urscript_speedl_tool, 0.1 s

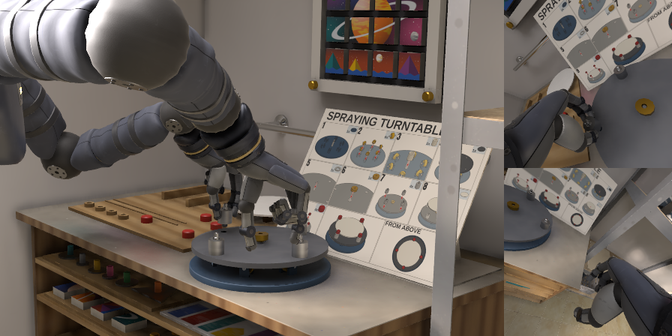R 34 309 1113, 0 100 0, 87 0 49, 36, tips 15 12 124, 15 81 125, 6 44 74, -10 40 66, -21 39 59. L -48 370 1522, 0 100 0, -64 0 -77, 21, tips 15 -28 124, 24 -65 125, 6 -64 125, -10 -43 56, -22 -42 51. Base. Camera 461, 0 18 98, 100 -1 0

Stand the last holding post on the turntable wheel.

speedl(in_tool([0.000, 0.000, 0.000, 0.00, 0.00, 0.00]), a=5) # right
rq_move(159) # right
set_thumb([0.000, 0.000, 0.000]) # right
set_index([0.000, 0.000, 0.000]) # right
set_middle([0.000, 0.000, 0.000]) # right
set_ring([0.000, 0.000, 0.000]) # right
set_little([0.000, 0.000, 0.000]) # right
speedl(in_tool([0.000, 0.000, 0.000, 0.00, 0.00, 0.00]), a=5) # left
rq_move(239) # left
set_thumb([0.000, 0.000, 0.000]) # left
set_index([0.000, 0.000, 0.000]) # left
set_middle([0.000, 0.000, 0.000]) # left
set_ring([0.000, 0.000, 0.000]) # left
set_little([0.000, 0.000, 0.000]) # left
set_base([0.000, 0.000, 0.00])
